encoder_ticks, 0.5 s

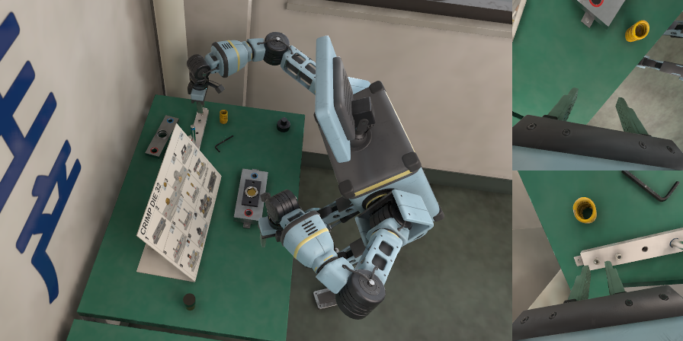R joints 141 55 -108 76 -79 90 -143, 582 -436 913, 0 0 -100, 31 95 -1, 27. L joints 152 51 -102 121 -68 91 -18, 422 219 975, -1 1 -100, -100 -7 1, 70. Torso joints 327. Base. Camera 679 842 2260, -16 -57 -81, -98 18 6
3648,2675,819,2913,1144,3071,423,27,3782,2624,884,3421,1274,3084,1842,70,327,0,0,2048

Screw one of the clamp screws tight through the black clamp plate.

3625,2685,816,2930,1133,3046,430,27,3782,2624,884,3421,1274,3083,1842,70,327,0,0,2048
